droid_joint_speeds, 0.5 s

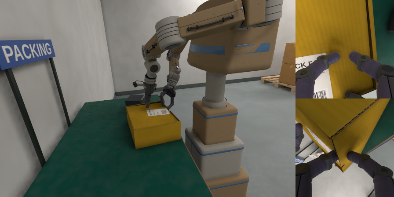R joints 18 47 -87 114 13 -16 -114, 265 -66 88, 45 74 -50, -72 -3 -69, 9, tips 0 -16 145, 0 10 145. L joints 82 -7 -108 77 -54 -12 -100, 375 -54 119, 15 -28 -95, -5 -96 27, 14, tips 0 15 146, 0 -15 147. Torso joints 615. Base. Camera 465 801 475, -11 -93 -35, -99 14 -8

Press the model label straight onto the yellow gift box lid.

[0.00, 0.00, 0.00, 0.00, 0.00, 0.00, 0.00, 1.00, 0.000, 0.000, 0.000, 0.000, 0.000, 0.000, -0.03, 0.05, -0.03, 0.02, 0.06, -0.02, -0.05, 0.89, 0.000, 0.000, 0.000, 0.000, 0.000, 0.000, 0.000, 0.000, 0.000, 0.000]
